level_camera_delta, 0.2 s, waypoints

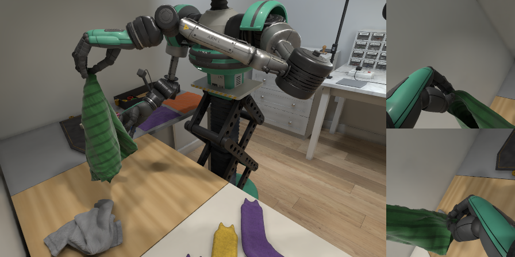R -244 359 616, -12 30 -95, -90 36 23, 0, tips 14 49 120, 20 56 125, 4 54 123, -12 51 122, -28 53 109. L -254 137 532, -57 82 -7, 82 57 9, 0, tips 15 -48 121, 18 -59 125, 4 -57 125, -12 -52 122, -28 -53 109. Base. Camera 1330, -2 50 87, 100 5 0

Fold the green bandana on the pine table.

Rt506528483i500478490m500493496r500500500l500500500 L500500500t506471482i502524490m501511494r500500500l500500500 B500500500
